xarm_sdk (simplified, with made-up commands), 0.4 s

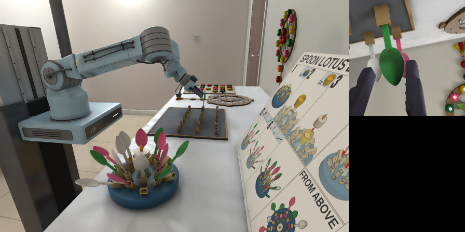R 583 299 92, 76 0 -65, 1 100 1, 40. Camera 663 -674 315, -21 92 -33, 98 21 -4
arm.set_servo_cartesian([583.0, 298.9, 91.6, 179.5, 49.5, 179.4])
arm.set_gripper_position(471)

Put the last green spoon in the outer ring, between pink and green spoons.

arm.set_servo_cartesian([602.1, 296.8, 75.1, 179.6, 49.6, 179.4])
arm.set_gripper_position(365)
